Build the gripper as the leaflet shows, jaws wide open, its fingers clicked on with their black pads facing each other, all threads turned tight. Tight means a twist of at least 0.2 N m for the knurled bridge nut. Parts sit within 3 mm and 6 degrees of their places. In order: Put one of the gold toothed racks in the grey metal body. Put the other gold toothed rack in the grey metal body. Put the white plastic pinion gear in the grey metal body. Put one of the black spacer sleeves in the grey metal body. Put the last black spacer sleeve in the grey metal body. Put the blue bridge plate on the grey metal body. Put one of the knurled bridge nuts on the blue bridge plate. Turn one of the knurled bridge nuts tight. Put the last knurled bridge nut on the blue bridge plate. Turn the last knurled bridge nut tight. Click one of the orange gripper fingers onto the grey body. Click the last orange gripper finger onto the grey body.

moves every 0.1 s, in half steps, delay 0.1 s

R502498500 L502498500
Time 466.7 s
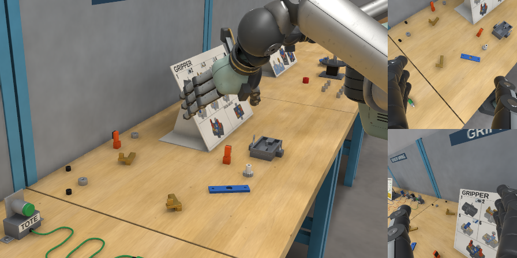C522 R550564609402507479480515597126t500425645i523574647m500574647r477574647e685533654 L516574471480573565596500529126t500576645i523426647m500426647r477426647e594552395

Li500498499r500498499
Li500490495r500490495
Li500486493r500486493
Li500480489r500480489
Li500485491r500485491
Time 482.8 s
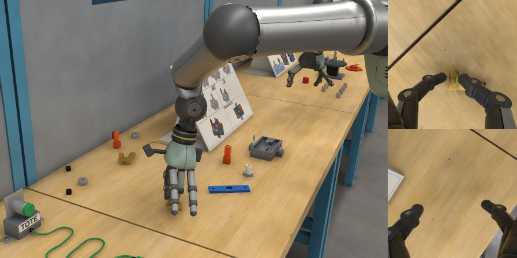C522 R606616663493592539598500518090t500445645i523603629m500553647r477603629e674522659 L490645495482598487466507594015t500517644i523398629m500484646r477398629e517535444

Lt500496500m500504500
Lt500496500m500504500
Lt500496500m500504500
Lt500496500m500504500
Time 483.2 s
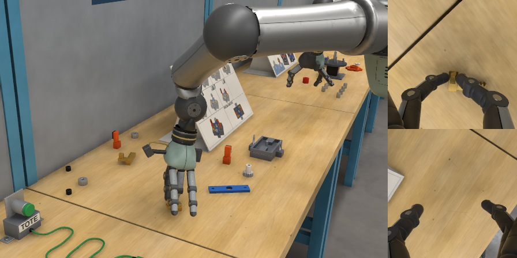C522 R606616663493592539598500518090t500445645i523603629m500553647r477603629e674522659 L490645495482597487466507594007t500513645i523398629m500489646r477398629e517535444

Lt500501500m500501500
Lt500492497i500502502m500513494r500502502
L502498500t500484492i500506505m500525486r500506505
L502494500t500477487m500532479
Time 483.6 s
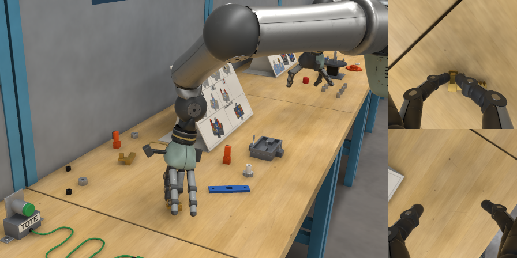C522 R606616663493592539598500518090t500445645i523603629m500553647r477603629e674522659 L490645495482597487466507594005t500513645i523398629m500490646r477398630e517535444

L504484502t500478488i500506505m500531480r500506505
L509464511502494500500i500506505r500506505
L520450525504484498500i500507505m500531481r500507505
L544454557506462496500i500507505r500507505
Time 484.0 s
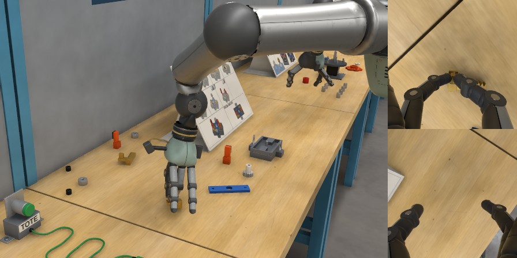C522 R606616663493592539598500518090t500445645i523603629m500553647r477603629e674522659 L491640497483598487463506593001t500511644i523406636m500492645r477406636e517533444

L565466588508444497500
L576478603508434497500i500505503r500505503e466488592
Re498502500 L577482607508432495500e470478600
L578482603508432495500e479478605
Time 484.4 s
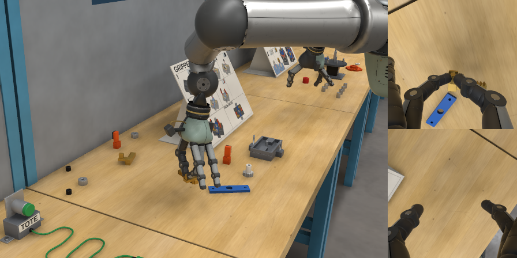C522 R606616663493592539598500518090t500445645i523603629m500553647r477603629e673522659 L505633515491599487429503570001t500511644i523413641m500492645r477413641e511530462

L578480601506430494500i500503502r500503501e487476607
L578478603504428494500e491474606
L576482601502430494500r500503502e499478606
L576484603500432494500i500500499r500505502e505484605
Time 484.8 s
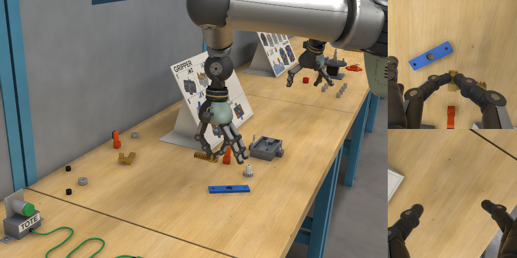C522 R606616663493592539598500518090t500445645i523603629m500553647r477603629e674523659 L520630535501599489406504533001t500511644i523415643m500492645r477416642e509526478

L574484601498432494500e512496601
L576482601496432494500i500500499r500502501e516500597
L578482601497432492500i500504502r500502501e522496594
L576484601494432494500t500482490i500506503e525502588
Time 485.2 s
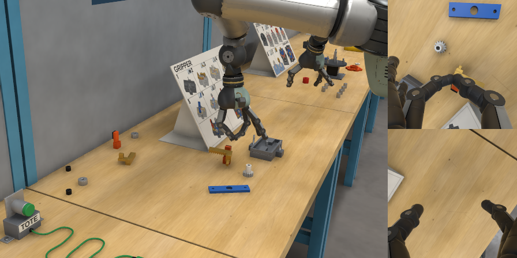C522 R606616663493592539598500518090t500445645i523603629m500553647r477603629e674523659 L537627557511599489402509482000t500508643i523416642m500496643r477421644e512524501

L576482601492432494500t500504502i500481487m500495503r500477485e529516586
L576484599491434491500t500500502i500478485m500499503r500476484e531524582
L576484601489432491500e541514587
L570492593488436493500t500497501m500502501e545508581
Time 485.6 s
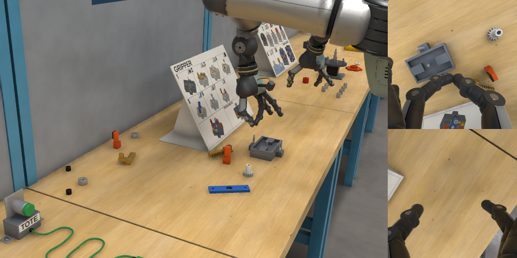C522 R606616663493592539598500518090t500445645i523603629m500553647r477603629e674522659 L556623582524597491428511431000t500510644i523402633m500494646r477402633e521526525

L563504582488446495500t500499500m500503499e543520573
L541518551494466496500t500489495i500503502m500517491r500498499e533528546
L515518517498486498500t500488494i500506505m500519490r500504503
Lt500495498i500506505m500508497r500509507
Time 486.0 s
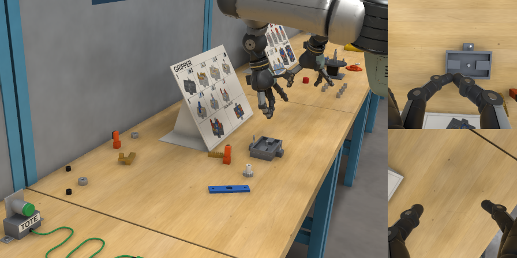C522 R607616663493592538598500518090t500445645i523603629m500553647r477603629e674523659 L567624597530595491454507412000t500509645i523398630m500495646r477401632e527530535

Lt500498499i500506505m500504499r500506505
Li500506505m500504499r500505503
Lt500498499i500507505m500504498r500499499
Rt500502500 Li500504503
